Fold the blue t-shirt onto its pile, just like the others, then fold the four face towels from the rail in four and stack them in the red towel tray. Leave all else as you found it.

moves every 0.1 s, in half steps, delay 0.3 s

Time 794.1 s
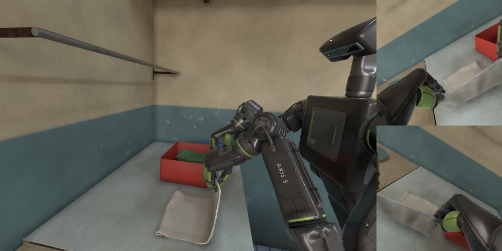C512 R533573425494598482402498521000t514540625i521552626m502549626r487547622l473549610e577572488 L523575376501598519598503479000t513461624i521451625m502452625r487453621l473451609e565579308

R502498499 L502498499
hold
hold
hold
hold
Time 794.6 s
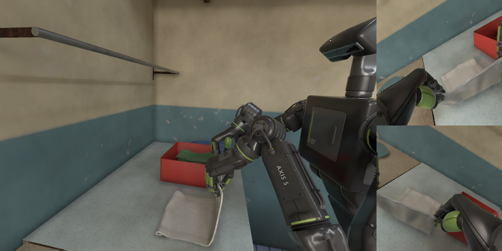C512 R534575425496598481402500521000t514540625i521552626m502549626r487547622l473549610e577572489 L524576376504598518598500479000t513461624i521451625m502452625r487453621l473451609e565579307

hold
hold
hold
hold
R504492499e495490503 L504492499e495492495
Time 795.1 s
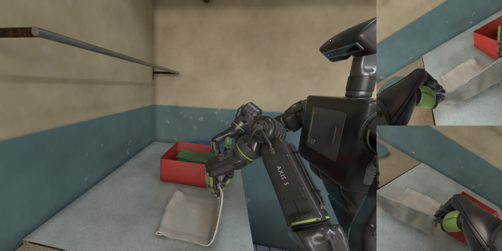C512 R534575425496598481402500521000t514540625i521552626m502549626r487547622l473549610e577572489 L524576376504598518598500479000t513461624i521451625m502452625r487453621l473451609e565579307

R506484498e489480507 L506486500e489482490
R508476500e486470510 L508476500e481472484
R512472499e483462513 L512470499e479466485
R512466499e481456513 L512466497e479460483
R512462499500498500500e480454511 L512462499e477456483
R512460499e480452511 L512460499e477454485
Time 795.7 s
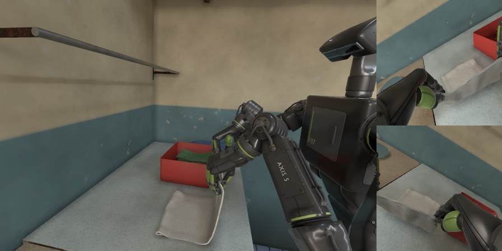C512 R535572424496598481402500521000t514540625i521552626m502549626r487547622l473549610e574566491 L525573376504598519598500479000t513461624i521451625m502452625r487453621l473451609e562573304

R512460499500500500500e482450511 L512460499e477454485
R510460499501500502500e484450510 L510460497e480452487
R510460499501500502500e486450510 L510460499501500502500e484454486
R508460500501500502500e489448511 L508460500e486452485
R508460500501500502500e492446510 L508460500501500502500e486452485
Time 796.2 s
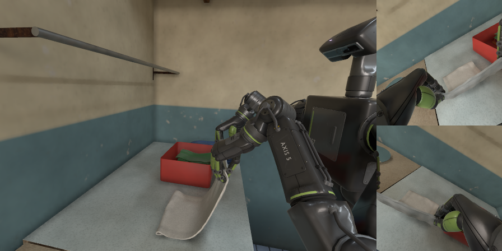C512 R538562424496598482402500520000t514540625i521552626m502549626r487547622l473549610e569553494 L527563375504598518598500479000t513461624i521451625m502452625r487453621l473451609e556560300

R508464500501500502500e494448510 L508462498501500502500e490454486
R506466498e499452511 L506468498501500502500e493458488
R506474498e500462508 L504474501501500502500e495466489
R504480501501500502500e502474506 L504480501e497474490
R502488501e501488504
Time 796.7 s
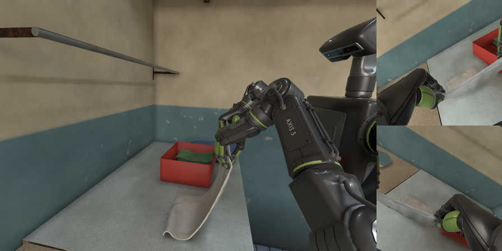C512 R539552424494598482402497520000t514540625i521552626m502549626r487547622l473549610e567538496 L529553375501598519598502480000t513461624i521451625m502452625r487453621l473451609e553548296

Re501498504
R502498499
L502496499
hold
hold
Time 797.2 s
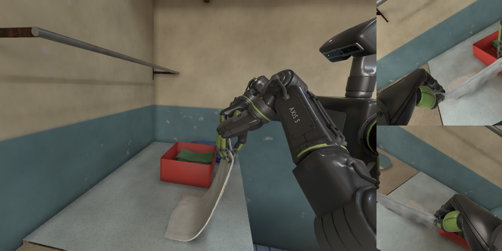C512 R540549424493598483402496520000t514540625i521552626m502549626r487547622l473549610e567535497 L529551375501598519598503480000t513461624i521451625m502452625r487453621l473451609e552544296

hold
hold
hold
hold
hold
